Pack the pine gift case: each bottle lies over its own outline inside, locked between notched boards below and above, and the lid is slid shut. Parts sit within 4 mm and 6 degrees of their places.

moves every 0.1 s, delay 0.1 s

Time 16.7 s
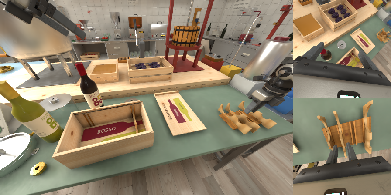C539 R628593334499600507598499520028e624536259 L441510342543571556580499440110e390531282

R500523502
R500513501501500500500
hold
hold
hold
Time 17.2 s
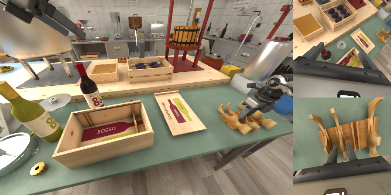C539 R628601335499600507598499520028e623539259 L441510342543571556580500440110e390531282

R500500500500500500472
hold
hold
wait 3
R500489500
R499478500
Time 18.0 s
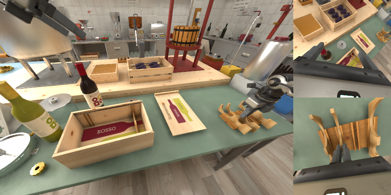C539 R628601335499600507598499520007e623538259 L441510342543571556580500440110e390531282

R493466500
R484460500500500501500
R471465500e501487501
R460476501e498492504
R460492501e498497506
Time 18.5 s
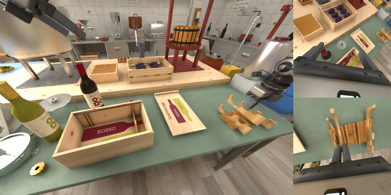C539 R621585335498600508598500520007e624534259 L441510342543571556580500440110e390531282

R468504500499500499500
R483505500
hold
hold
hold
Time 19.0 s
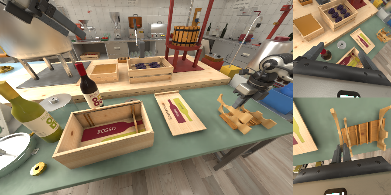C539 R608584335500600507598499520007e623533261 L441510342543571556580499440110e390531282

B499500504
B499500515
R499500500 B500500531
R498500501 L498500500 B500500547
B500500559
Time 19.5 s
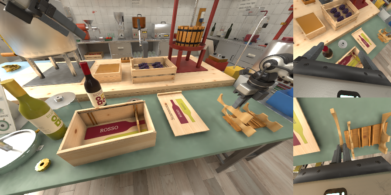C539 R608584335499600507598499520007e622534264 L441510342543571556580500440110e389531280

B500500567
R499500500 L499500499 B500500570
B500500569
B500500564
B500500555
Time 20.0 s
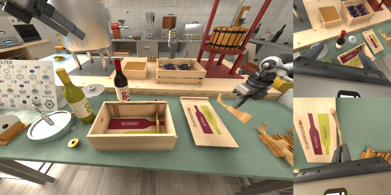C539 R607584336499600507598499520007e623534261 L441510342543571556580499440110e390531282

R501500500 L501500500 B500500542
B500500526
R502500499 L502500500 B500500511
hold
R501500499 L502499500
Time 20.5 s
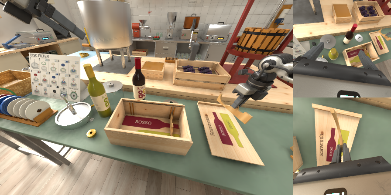C539 R608584335500600507598499520007e623534261 L441510342543571556580499440110e390531282

hold
hold
R496498500 L498503501500502500464
R476491498501502500500 L491517504500513500500
R454483496501504501500 L481534508500525500500
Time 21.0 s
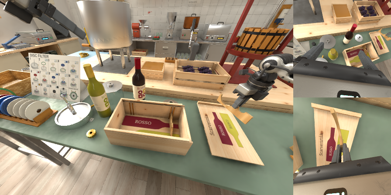C539 R607584335499600507598499520007e623534261 L441510342543571556579500439105e390531282

R442479494501504501500 L473542508500532500500
R441479494501504501500 L472540507501532500500
R442482494501505501500 L476532504501527500500
R441483494500505501500 L481523503500520500500e500500499
R440484494500504501500e482491527 L489512502500511501500e499495499
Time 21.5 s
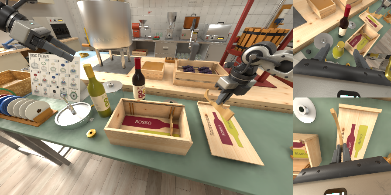C539 R579574332499600510599500512007e619532268 L429529346565570528540500408074e388540279

R441485494501504501500
R441486493501505501500 L500500499
R440487494501505501500
R439489494501504500500
R439491494501504500500
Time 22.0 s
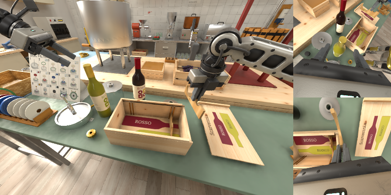C539 R547566329499599511600501504007e606527284 L426532346567571521530500405074e387539279

R439493494501505501500
R439495494501505501500
R439497494501504500500e452490522
R439500494501504500500e447491519
R439503494501504500500e446494515
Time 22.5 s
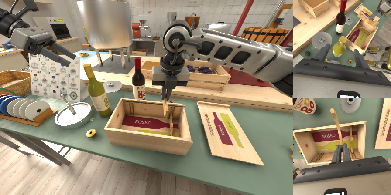C539 R514563325500599513600500496007e582523298 L426532346567571522531500405074e387539279

R440506495501504500500
R442510495501504500500
R446513495501504500500
R456514497501503501500
R468513499501502501500
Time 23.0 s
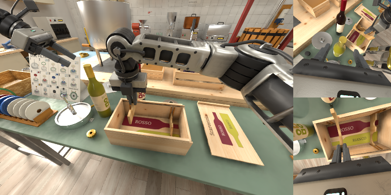C539 R481568322502599514599499488007e548522303 L426532346567571522531500405074e387539279

R484508500
hold
hold
R501500500
hold
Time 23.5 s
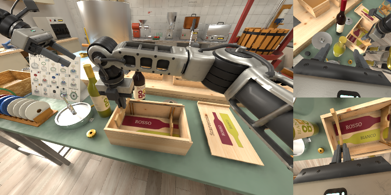C539 R474570322502599515599500486007e544523303 L426532346567571522531500405074e387539279

R500500500
hold
R501500501
R502500502500501500500
R501505501
R500510500
R500510498
